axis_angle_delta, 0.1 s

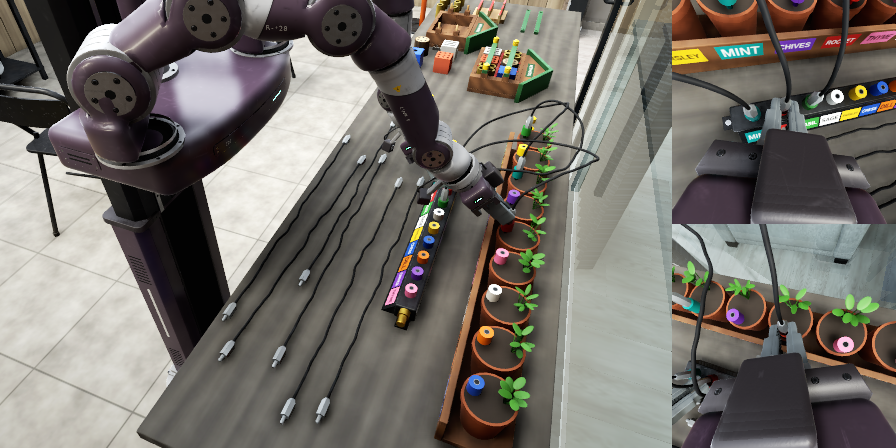R 602 103 133, 64 28 -71, 41 -91 1, 13. L 469 249 67, 67 -26 -70, -36 -93 1, 13. Base. Camera 558 -637 742, -27 67 -69, 93 37 0

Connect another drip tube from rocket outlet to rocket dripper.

right position: -0.1 0.0 0.1; rotation: 0.58 -0.80 0.13 0.3; gripper: 0.0
left position: -0.1 0.0 0.1; rotation: -0.50 0.86 -0.11 0.2; gripper: 0.0
base: 0.0 0.0 0.0
